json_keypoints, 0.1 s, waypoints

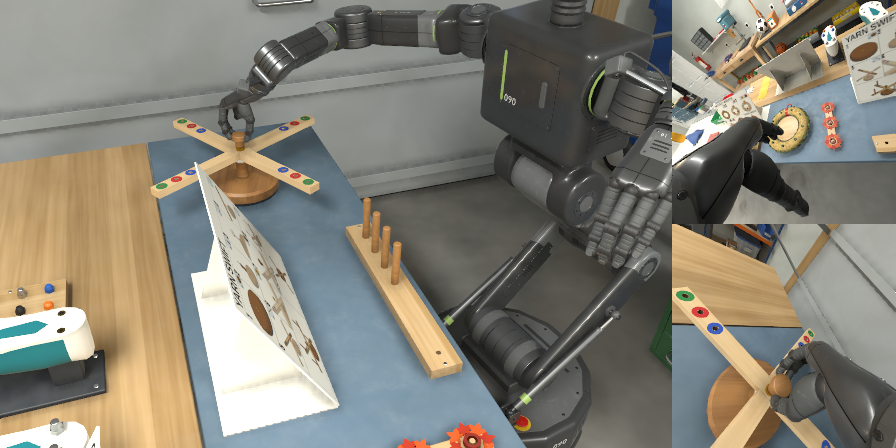R 546 -447 152, 0 1 -100, 58 -82 -1, 28, tips 15 25 124, 25 67 125, 6 69 125, -10 41 57, -22 41 52. L 362 463 384, 0 0 -100, -96 -29 0, 96, tips 15 12 123, 21 -106 124, 4 -106 125, -13 -107 122, -28 -104 102. Base. Camera 990 866 852, -39 -72 -58, -88 47 0
{"right": {"points": [545.8, -447.9, 271.8, 532.2, -426.9, 152.0, 560.1, -466.4, 151.7], "thumb": [14.6, 24.6, 124.4], "index": [24.5, 67.3, 125.3], "middle": [6.1, 68.6, 125.2], "ring": [-9.9, 41.2, 56.9], "little": [-21.5, 41.0, 51.6]}, "left": {"points": [361.4, 463.3, 504.4, 306.5, 446.0, 384.1, 417.3, 480.2, 384.6], "thumb": [15.1, 12.0, 123.1], "index": [21.1, -105.7, 124.2], "middle": [4.0, -106.2, 125.3], "ring": [-12.5, -106.9, 121.6], "little": [-28.1, -104.4, 102.2]}, "base": [0.0, 0.0, 0.000]}

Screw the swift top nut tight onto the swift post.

{"right": {"points": [546.3, -446.8, 272.1, 544.3, -429.8, 152.2, 547.9, -463.0, 152.1], "thumb": [16.8, 37.0, 121.4], "index": [23.4, 60.7, 123.6], "middle": [6.5, 63.2, 123.9], "ring": [-9.4, 40.9, 57.2], "little": [-20.9, 40.1, 52.5]}, "left": {"points": [361.3, 463.8, 504.2, 306.8, 446.4, 383.9, 417.7, 480.3, 384.6]}, "base": [-0.3, 0.3, 0.000]}
